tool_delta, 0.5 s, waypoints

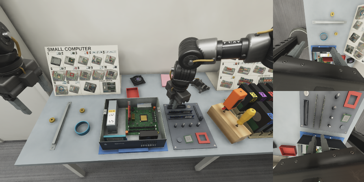R 178 523 397, 0 100 0, 42 0 -91, 16. L -330 342 284, 0 100 0, 18 0 98, 87. Base. Head -3 47. Camera 649, 0 73 68, 100 0 0

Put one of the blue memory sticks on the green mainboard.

R563530556500500544500 L500500500 B500500500 E501500
